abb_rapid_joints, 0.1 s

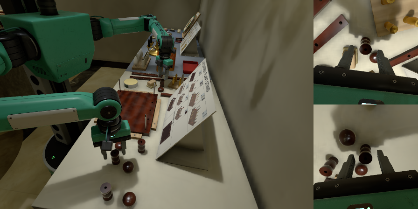R joints 88 56 -91 98 -92 87 -89, 602 -335 53, 0 -1 -100, -74 -67 0, 51. L joints 96 53 -100 109 92 -84 115, 556 270 73, 0 0 -100, 87 -49 0, 51. Torso joints 535. Base. Camera 844 -609 514, -28 76 -58, 93 37 5
T_ROB_R: MoveAbsJ [87.6,55.6,-91.4,98.0,-92.2,87.0,-89.4], vmax, fine, tool0;
T_ROB_R: g_MoveTo 50.9;
T_ROB_L: MoveAbsJ [96.4,53.4,-100.0,108.5,92.1,-83.9,115.2], vmax, fine, tool0;
T_ROB_L: g_MoveTo 50.9;
Set_torso [535.0];
Set_base [0.0,0.0,0.0];

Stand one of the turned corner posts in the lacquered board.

T_ROB_R: MoveAbsJ [85.6,55.4,-91.9,97.8,-93.7,84.9,-89.4], vmax, fine, tool0;
Set_base [-0.1,0.1,0.0];
